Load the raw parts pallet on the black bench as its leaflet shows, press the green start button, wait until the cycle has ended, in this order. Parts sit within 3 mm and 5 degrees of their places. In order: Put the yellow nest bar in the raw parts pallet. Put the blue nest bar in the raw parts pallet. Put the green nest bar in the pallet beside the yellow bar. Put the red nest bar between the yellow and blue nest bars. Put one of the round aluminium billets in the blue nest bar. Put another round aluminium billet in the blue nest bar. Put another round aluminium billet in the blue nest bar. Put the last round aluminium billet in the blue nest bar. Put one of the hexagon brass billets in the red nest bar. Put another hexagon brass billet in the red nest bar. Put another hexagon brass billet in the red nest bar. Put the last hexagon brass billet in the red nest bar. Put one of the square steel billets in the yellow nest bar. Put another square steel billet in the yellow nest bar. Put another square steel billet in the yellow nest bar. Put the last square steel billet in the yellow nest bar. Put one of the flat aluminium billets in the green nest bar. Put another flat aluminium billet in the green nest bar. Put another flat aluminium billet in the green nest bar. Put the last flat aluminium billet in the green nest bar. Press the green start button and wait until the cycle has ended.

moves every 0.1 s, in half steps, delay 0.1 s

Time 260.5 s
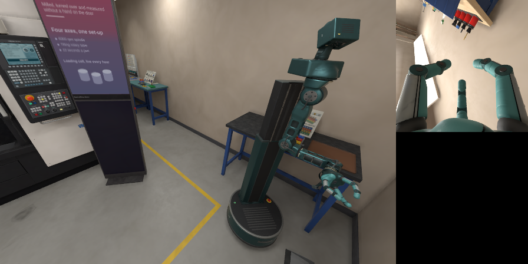C530 R666642348477500403597500477051t500466653i529517653m471517653e656637453

B500500444
B500500437
R498500501 B500500432
B500500427
B500500424
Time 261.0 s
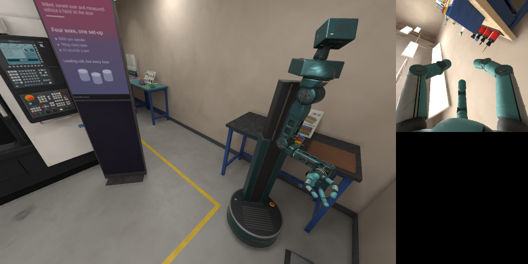C530 R641642350457500410590500457051t500466653i529517653m471517653e654637454

B500500420
R500500500500502500500 B500500417
B500500415
R500500500 B500500414
B500500415
